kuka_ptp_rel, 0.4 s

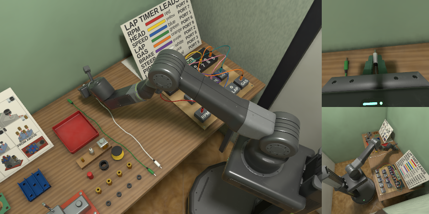R joints -7 75 57 -83 20 -78, 897 15 40, 71 -26 -66, -36 -93 -2, 11. Torso joints 497. Base. Camera 235 557 1042, 24 -50 -83, -89 -45 1

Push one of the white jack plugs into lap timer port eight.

PTP_REL {A1 -1.39, A2 -12.44, A3 7.54, A4 15.85, A5 2.00, A6 -3.30}
GRIP(0.3)
